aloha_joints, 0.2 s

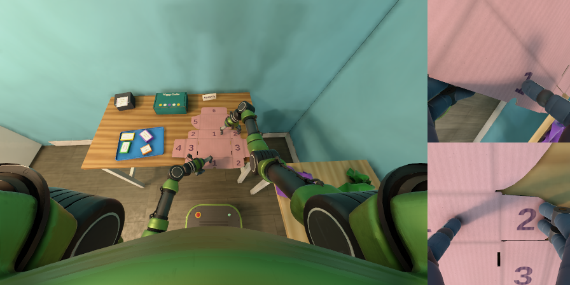R joints -4 32 55 40 -88 86, 641 -113 18, 0 -1 -100, 9 -100 1, 98, tips 0 -58 145, 12 57 147, -12 58 147. L joints -10 -24 109 67 -46 103, 398 42 21, 29 -41 -86, 51 -70 50, 53, tips 0 35 133, 12 -34 134, -12 -34 134. Torso joints 640. Base. Head 0 61. Camera 97 0 848, 49 0 -87, 0 -100 0
[-0.174, -0.421, 1.910, 1.164, -0.797, 1.805, 0.42, 0.000, 0.035, 0.133, 0.012, -0.034, 0.134, -0.012, -0.034, 0.134, -0.069, 0.552, 0.955, 0.690, -1.535, 1.507, 0.78, 0.000, -0.058, 0.145, 0.012, 0.057, 0.147, -0.012, 0.058, 0.147, 0.640, 0.000, 0.000, 0.000, 0.000, 1.060]

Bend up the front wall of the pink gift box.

[-0.170, -0.414, 2.042, 1.047, -0.862, 1.978, 0.41, 0.000, 0.035, 0.133, 0.012, -0.034, 0.134, -0.012, -0.034, 0.134, -0.070, 0.553, 0.937, 0.688, -1.524, 1.499, 0.79, 0.000, -0.060, 0.145, 0.012, 0.057, 0.147, -0.012, 0.057, 0.147, 0.639, 0.000, 0.000, 0.000, -0.003, 1.060]
